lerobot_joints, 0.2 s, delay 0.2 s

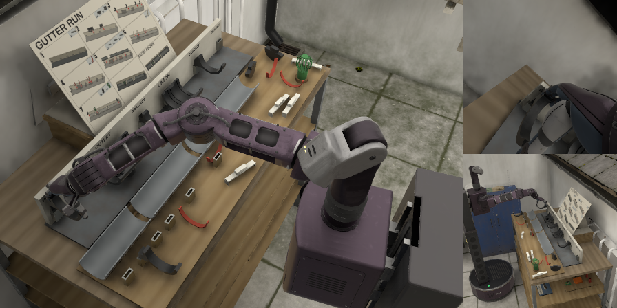R joints 96 10 -116 60 69 -55 77, 673 -32 117, 4 1 -100, 98 -21 4, 81, tips 13 -15 101, 18 95 101, 3 93 102, -11 87 102, -24 87 87. Torso joints 678. Base. Camera 100 516 1116, 18 -63 -75, -96 -29 2
{"j1.pos": 96.4, "j2.pos": 9.5, "j3.pos": -116.2, "j4.pos": 60.2, "j5.pos": 68.7, "j6.pos": -55.3, "j7.pos": 77.3, "grip.pos": 100, "thumb_x.pos": 13.1, "thumb_y.pos": -14.9, "thumb_z.pos": 100.9, "index_x.pos": 17.7, "index_y.pos": 95.4, "index_z.pos": 100.6, "middle_x.pos": 3.2, "middle_y.pos": 92.8, "middle_z.pos": 102.5, "ring_x.pos": -10.8, "ring_y.pos": 87.2, "ring_z.pos": 101.8, "little_x.pos": -23.9, "little_y.pos": 86.6, "little_z.pos": 86.5, "t1.pos": 678.1, "forward.pos": 0.0, "left.pos": 0.0, "turn_left.pos": 0.0}

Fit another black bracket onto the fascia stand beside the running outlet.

{"j1.pos": 96.9, "j2.pos": 9.8, "j3.pos": -114.7, "j4.pos": 59.2, "j5.pos": 71.7, "j6.pos": -56.8, "j7.pos": 73.8, "grip.pos": 100, "thumb_x.pos": 12.8, "thumb_y.pos": -1.1, "thumb_z.pos": 103.8, "index_x.pos": 17.6, "index_y.pos": 81.7, "index_z.pos": 104.9, "middle_x.pos": 3.3, "middle_y.pos": 86.4, "middle_z.pos": 104.4, "ring_x.pos": -10.8, "ring_y.pos": 87.0, "ring_z.pos": 101.8, "little_x.pos": -23.9, "little_y.pos": 87.4, "little_z.pos": 86.0, "t1.pos": 677.5, "forward.pos": 0.0, "left.pos": 0.0, "turn_left.pos": 0.0}
